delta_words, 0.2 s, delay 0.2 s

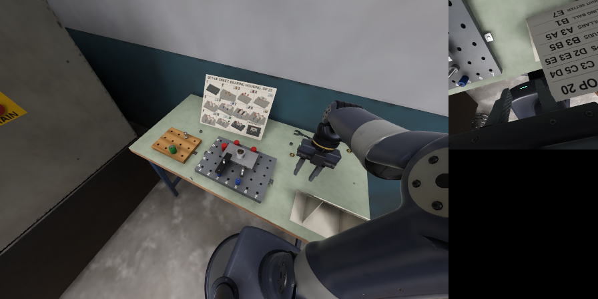R 283 475 255, -14 95 -28, 89 0 -46, 42. Base. Head 28 52. Camera 698, 0 79 61, 100 0 0

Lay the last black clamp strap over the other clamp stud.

R right 15 away 18 tipaway 1 cw 6 tipright 1 open 4 B500500500 E499500
